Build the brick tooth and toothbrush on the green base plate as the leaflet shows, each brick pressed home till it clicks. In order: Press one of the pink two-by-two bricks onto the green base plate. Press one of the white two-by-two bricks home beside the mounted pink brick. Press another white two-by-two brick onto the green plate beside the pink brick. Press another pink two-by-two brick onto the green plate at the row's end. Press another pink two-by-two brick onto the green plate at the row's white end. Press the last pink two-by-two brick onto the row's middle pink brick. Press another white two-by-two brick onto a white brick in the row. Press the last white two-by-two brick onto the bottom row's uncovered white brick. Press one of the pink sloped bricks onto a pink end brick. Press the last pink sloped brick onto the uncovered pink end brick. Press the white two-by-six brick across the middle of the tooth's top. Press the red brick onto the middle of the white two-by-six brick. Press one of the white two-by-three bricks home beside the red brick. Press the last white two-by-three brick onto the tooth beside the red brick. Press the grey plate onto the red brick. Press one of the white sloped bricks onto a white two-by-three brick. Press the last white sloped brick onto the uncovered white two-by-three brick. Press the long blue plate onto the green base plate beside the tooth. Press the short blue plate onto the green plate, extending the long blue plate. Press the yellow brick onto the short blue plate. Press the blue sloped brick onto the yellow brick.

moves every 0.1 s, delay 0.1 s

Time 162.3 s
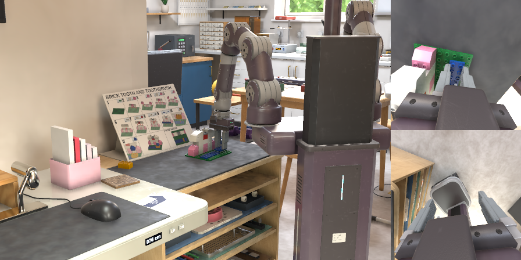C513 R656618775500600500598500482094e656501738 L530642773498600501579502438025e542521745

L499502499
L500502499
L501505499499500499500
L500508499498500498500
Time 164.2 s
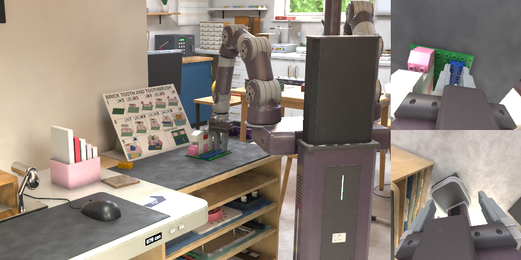C513 R656618775500600500598500482094e656501738 L530644773500600500579500438036e541523746

hold
L500496499
L500489499
L500478499
L500465499
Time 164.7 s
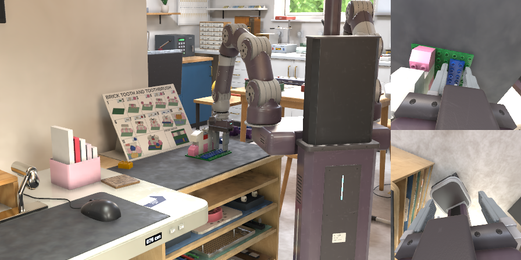C513 R656618775500600500598500482094e656501738 L530642773500600500579500438036e541521745

L500456499
L500452499
L493459495499496500500
L481471489499489500500
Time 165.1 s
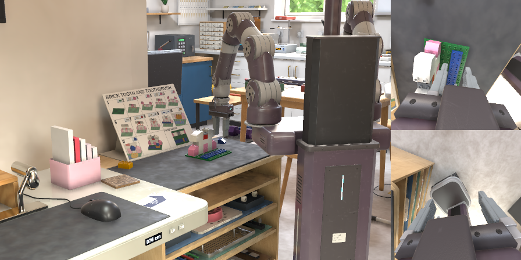C513 R656618775500600500598500482094e656501738 L529624772500600500579500438036e545510735

L465484481499480500500
L449493472500470500500
L438498467500464500500
L435500464500463500500
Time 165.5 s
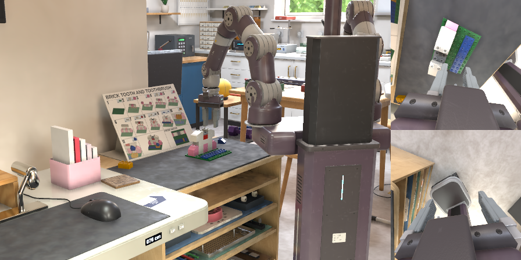C513 R656618775500600500598500482094e656501739 L515616765500600500593500463036e541506727

L435502464499462500512
L435505464499462501500
L434511464499462501500
L434518463499462501500
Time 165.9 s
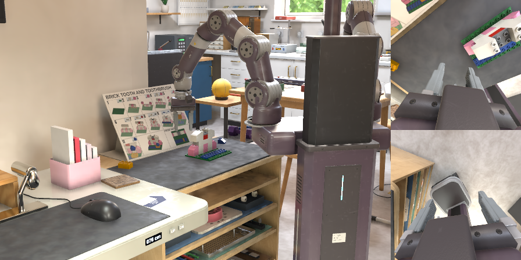C513 R656618775500600500598500482094e656501739 L487617751502600501598498518048e526510722

L434524463499462502500
L434527464499462502500
L437528465499463502500
L439527466500464502500
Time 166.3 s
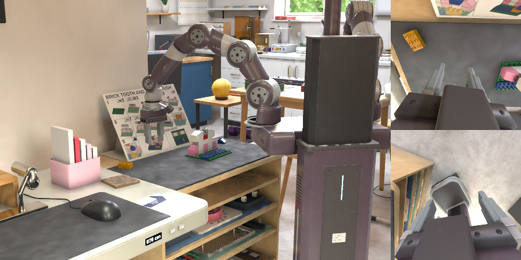C513 R656618775500600500598500482094e656501738 L456628734502600500569499573048e502528716

L450522472500470502500
L466515480500480502500
L482508488500489502500
L493502495500495502500
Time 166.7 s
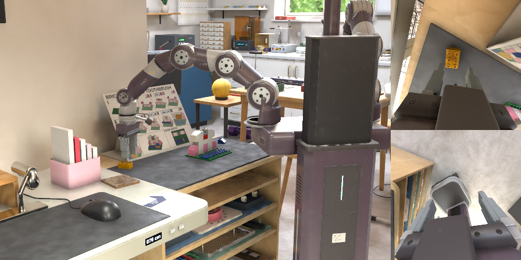C513 R656618775500600500598500482094e656501739 L438636725502600500539499592048e493539712

hold
hold
hold
hold
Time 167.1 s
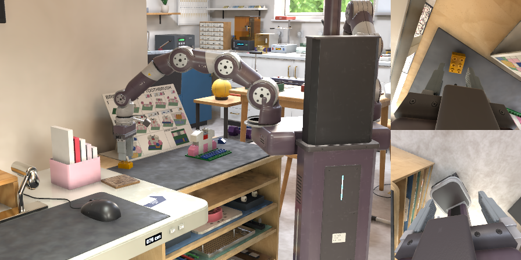C513 R656618775500600500598500482094e656501739 L436637724500600500535500594048e492541711

hold
L501499500
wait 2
L501499500
hold
L501499500
L500504501
L499510502499500500500
L499515501
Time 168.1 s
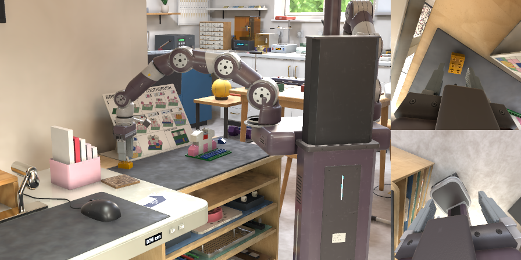C513 R656618775500600500598500482094e656501739 L436638724500600500535500594048e492542711

L500516500
L501511500
L501504500500501500473
hold
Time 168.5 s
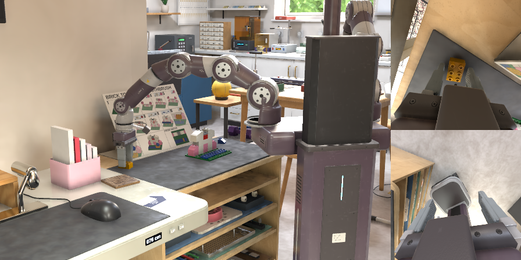C513 R656618775500600500598500482094e656501739 L435645725500600499535500594048e490546712

L501499499
hold
L501498500500499500490
L505492502500498501490
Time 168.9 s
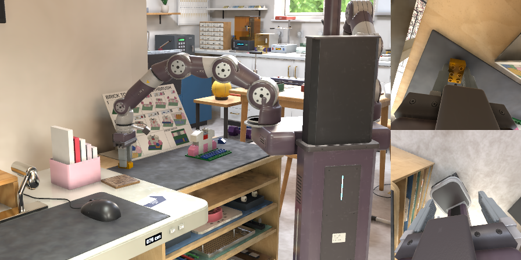C513 R656618775500600500598500482094e656501739 L435645725501600499535500594031e490547712

L512484505500496501500
L528470513501490500500
L543458522501484499500
L555450528500479499500
